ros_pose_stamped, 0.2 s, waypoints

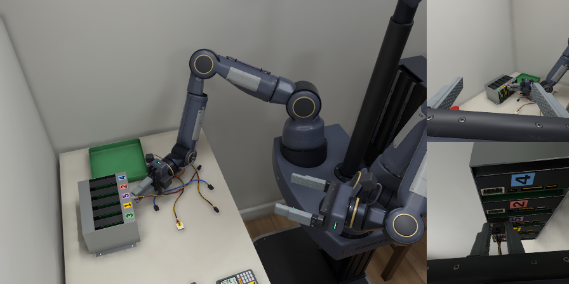R 636 -121 871, 82 58 -1, 0 0 -100, 22. L 333 230 1182, 73 -68 -7, -67 -71 -23, 110. Camera 648 693 1845, -22 -69 -69, -95 30 0
right_pose: {position: {x: 0.6363, y: -0.1209, z: 0.8707}, orientation: {x: -0.630, y: 0.326, z: -0.324, w: 0.626}}
right_gripper: {position: 0.0223}
left_pose: {position: {x: 0.3327, y: 0.2301, z: 1.1822}, orientation: {x: 0.647, y: -0.342, z: 0.659, w: 0.173}}
left_gripper: {position: 0.1100}

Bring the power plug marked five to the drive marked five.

right_pose: {position: {x: 0.6364, y: -0.1206, z: 0.8707}, orientation: {x: -0.629, y: 0.327, z: -0.326, w: 0.626}}
right_gripper: {position: 0.0348}
left_pose: {position: {x: 0.3322, y: 0.2301, z: 1.1822}, orientation: {x: 0.646, y: -0.342, z: 0.660, w: 0.173}}
